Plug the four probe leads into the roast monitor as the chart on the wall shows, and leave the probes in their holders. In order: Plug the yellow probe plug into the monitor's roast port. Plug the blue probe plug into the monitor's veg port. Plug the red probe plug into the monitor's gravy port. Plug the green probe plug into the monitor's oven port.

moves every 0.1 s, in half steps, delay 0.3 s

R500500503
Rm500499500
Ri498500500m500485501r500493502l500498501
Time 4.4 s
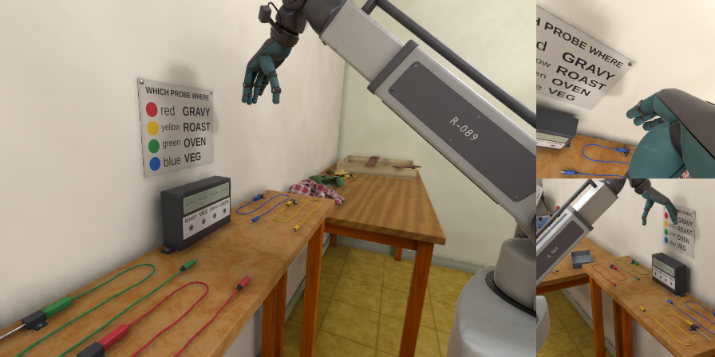C513 R493491422499600500434499575093t515490622i521603619m504605623r487605619l472601598e531457394

Ri496500500m500461494r500464501l501481507
Ri495500500m501442477r501442485l504457503
Rm502449466r503439464l509440482
Rm502471471r504462462l509452467
Rr503484472
Rm501497493r501496491l503493484
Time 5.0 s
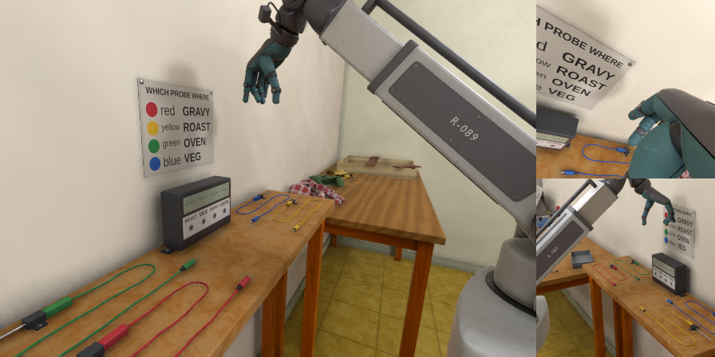C513 R493491422499600500434499575074t515490622i517603619m505555611r487558615l474570605e531457394

Rr500499497
Rr500499498l501499498 B497502500
Rr500500496 B488508500
B476516500
Rr500500498 B466524500
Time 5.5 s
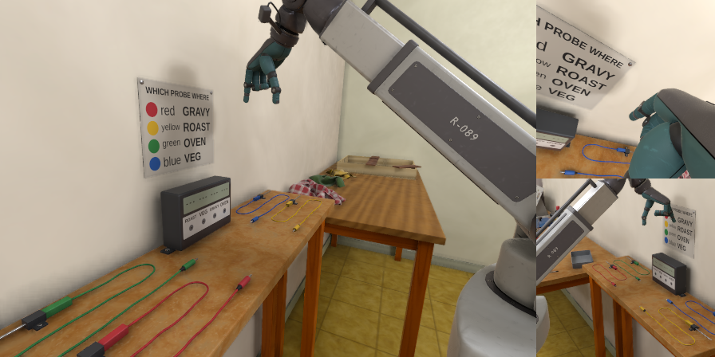C513 R493491422499600500434499575065t515490622i516603619m506537587r491532582l482533572e531457394

B460529499
B457530499
B457529500
B462526500
B470521500
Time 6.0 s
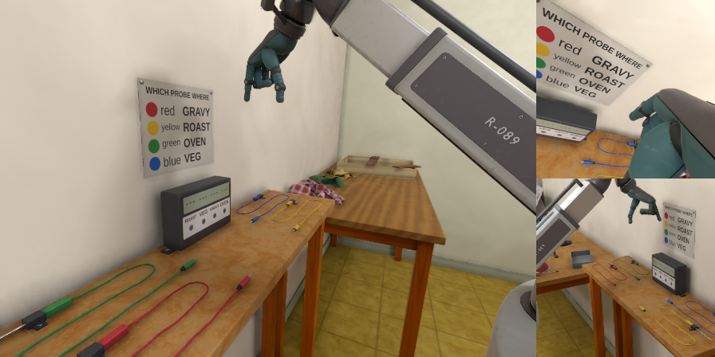C513 R495491404499600500434499575065t515490622i516603619m507536587r491532579l482532571e533457379

B481514500
hold
hold
hold
hold
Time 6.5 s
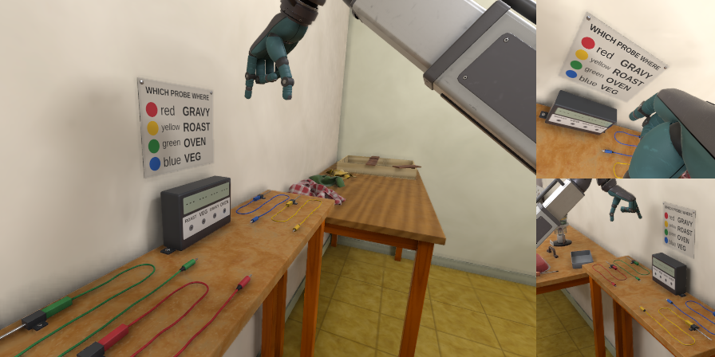C513 R497491385499600501434499575065t515490622i516603619m507536587r491532579l482532571e535457358

hold
hold
hold
R508520515499496501500t500501500
R516540526499492501500t500504500i499496501
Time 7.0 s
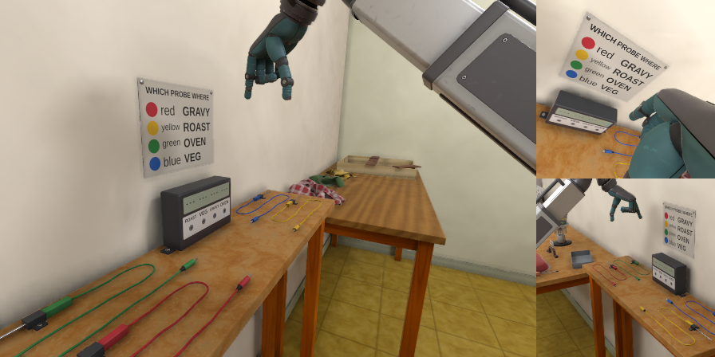C513 R497491385499600500434499575065t515490622i516603619m507536587r491532579l482532571e535457357

R524564539496488502500t500508500i499493502
R530578547496486502500t500510500i500491503
R533590553494486503500t500510499i500492502
R534592554494484503500t500510495i500493500
R534592554496484504500t500511488i500491493
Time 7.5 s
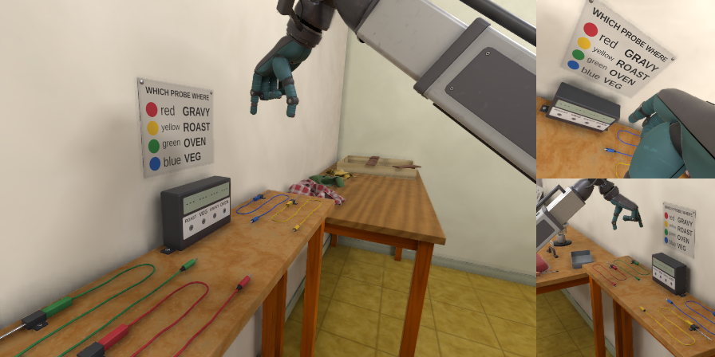C513 R500500391499600499429500571056t515496622i515598620m507536587r491532579l482532571e539464362

R534592554497484503500t500510487i500490487
R533594553496484502500t501510490i501490485
R533594553494484503500t501509493i501490489
R534594551496486504500t502510495i502490495
R533594550497486503500t501510497i501490499
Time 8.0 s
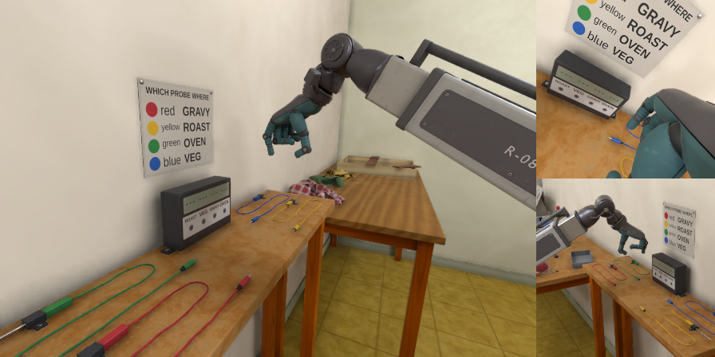C513 R509524404496600494420500560032t515513610i515583613m507536587r491532579l482532571e550484376

R531594548496486502500t501505499i501495500
R529594549496486502500t500503500i500495500
R528590546497486503500t500501500i500496500
R525584540497488503500t500501500
R518570528499492501500t500502500
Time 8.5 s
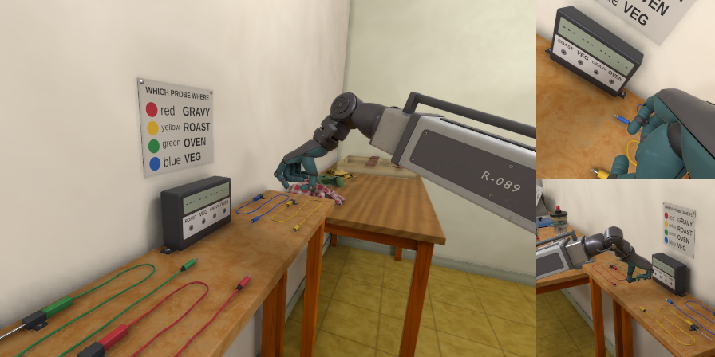C513 R518549416495599489413501548013t517526604i517570605m507536587r491532579l482532571e559505390

R509554514500496500500t500501499i500497499r500500499l501500499
R503530506t500505498i501493497m500499497r500499496l501500497
Rt500501500i500501500m499500500r500500499l501500500
Rm500500501l500500501
R500500500i499504501r500500501
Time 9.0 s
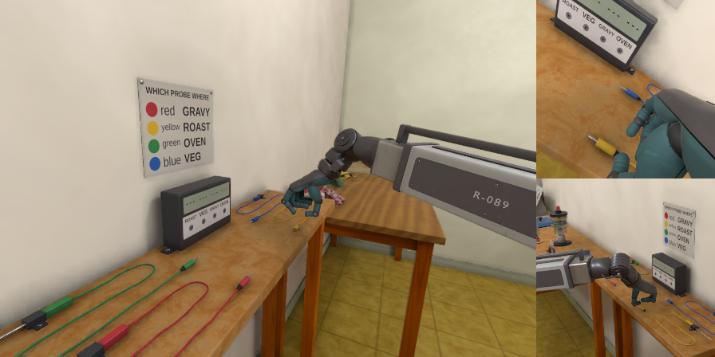C513 R522568423494599487409500541008t517528604i518565605m507536586r491532579l482532570e564521400

hold
hold
Re500500503
R500502503e500500503
Re500498503
hold
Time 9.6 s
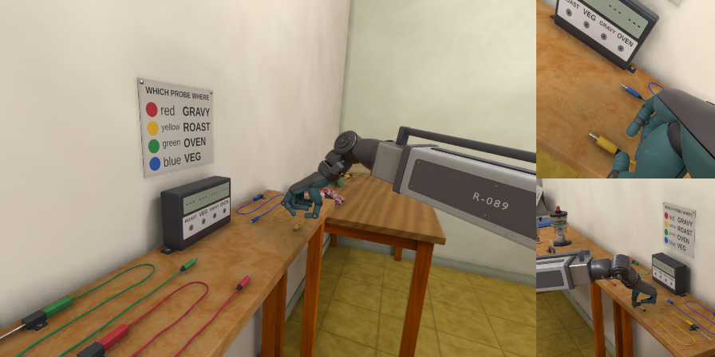C513 R522568423494599488409500541007t517529604i518567605m507536587r491531578l482532570e564523400

Re500496500
Re500494500
Re500492500
Re500494500
Re500494500
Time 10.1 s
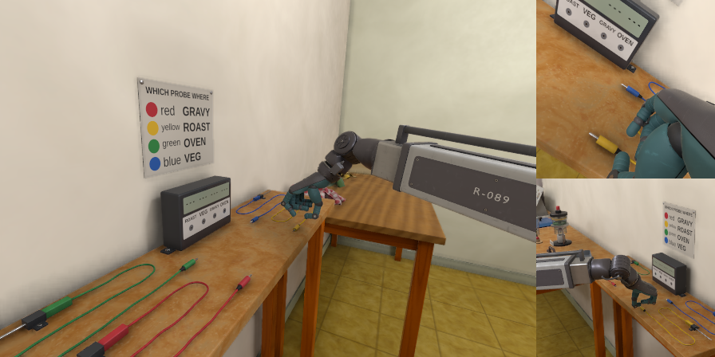C513 R522568424494599488409500541007t517529604i518567605m507536587r491531578l482532570e564522400

Re500492500
Re500492500
Re500492500
Re500492500
R500500500e500492500
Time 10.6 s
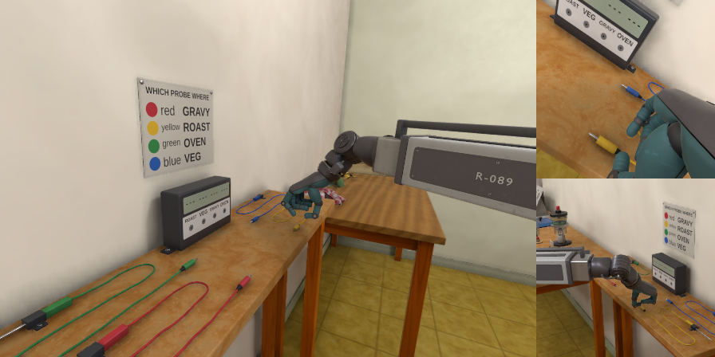C513 R522568424494599488409500541007t517529604i518567605m507536587r491531578l482532570e564520400

Re500492500
Re499492501
Re499492501
Re499492501
Re500492503
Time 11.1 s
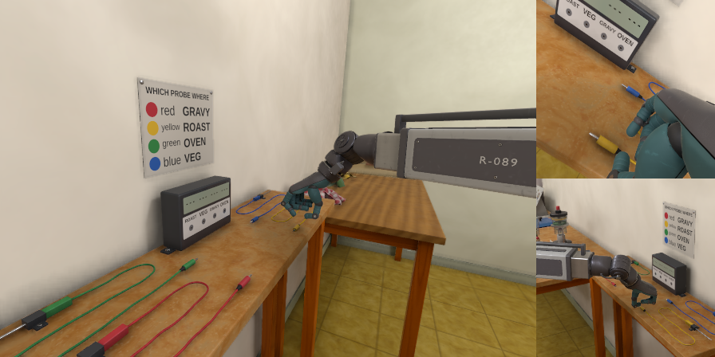C513 R522568423494599487409500542007t517529604i518567605m507536587r491531578l482532570e564518400

Re500492503
R499498501e500490503
Re499490501
Re500492503
Re501496501
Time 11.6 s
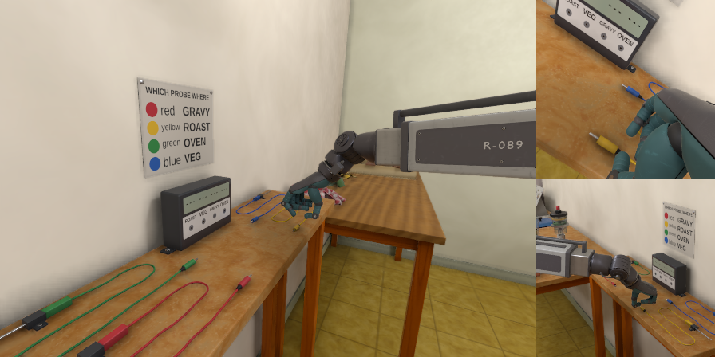C513 R522568424494599488409500542007t517529604i518567605m507536587r491531578l482532570e564516400

R501498501500498500500
Re501496501
hold
R499500501
hold
